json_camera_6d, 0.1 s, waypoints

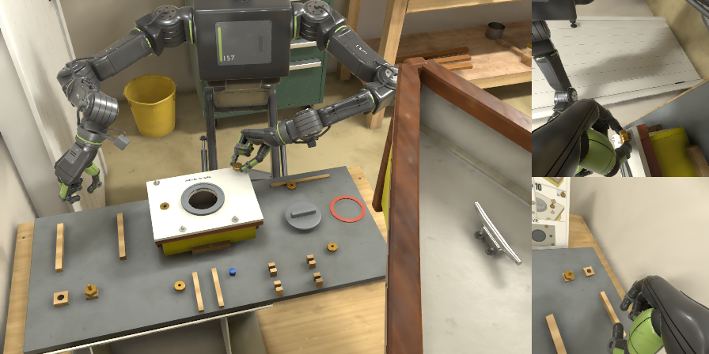R -433 47 1239, -1 72 70, -69 51 -52, 10, tips 17 29 107, 17 65 108, 6 43 74, -10 40 66, -21 39 59. L -71 -30 1404, -59 80 5, 66 52 -53, 5, tips 18 -37 121, 14 -69 126, 7 -45 63, -10 -43 56, -22 -42 51. Base. Camera 1095, 1 -71 -70
{"right": {"position": [-0.433, 0.047, 1.239], "rotation": [0.728, 0.482, -0.487, -0.686, 0.505, -0.524], "gripper": 0.010, "thumb": [0.017, 0.029, 0.107], "index": [0.017, 0.065, 0.108], "middle": [0.006, 0.043, 0.074], "ring": [-0.010, 0.040, 0.066], "little": [-0.021, 0.039, 0.059]}, "left": {"position": [-0.071, -0.030, 1.404], "rotation": [0.456, 0.284, 0.844, 0.664, 0.523, -0.535], "gripper": 0.005, "thumb": [0.018, -0.037, 0.121], "index": [0.014, -0.069, 0.126], "middle": [0.007, -0.045, 0.063], "ring": [-0.010, -0.043, 0.056], "little": [-0.022, -0.042, 0.051]}, "base": [0.000, 0.000, 0.000]}

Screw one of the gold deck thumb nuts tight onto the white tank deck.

{"right": {"position": [-0.433, 0.047, 1.239], "rotation": [0.735, 0.477, -0.482, -0.679, 0.514, -0.525], "gripper": 0.010, "thumb": [0.017, 0.029, 0.107], "index": [0.019, 0.065, 0.108], "middle": [0.006, 0.043, 0.074], "ring": [-0.010, 0.040, 0.066], "little": [-0.021, 0.039, 0.059]}, "left": {"position": [-0.072, -0.031, 1.407], "rotation": [0.460, 0.285, 0.841, 0.657, 0.527, -0.539], "gripper": 0.000, "thumb": [0.018, -0.041, 0.120], "index": [0.016, -0.061, 0.124], "middle": [0.007, -0.045, 0.063], "ring": [-0.010, -0.043, 0.056], "little": [-0.022, -0.042, 0.050]}, "base": [0.000, 0.000, -0.001]}
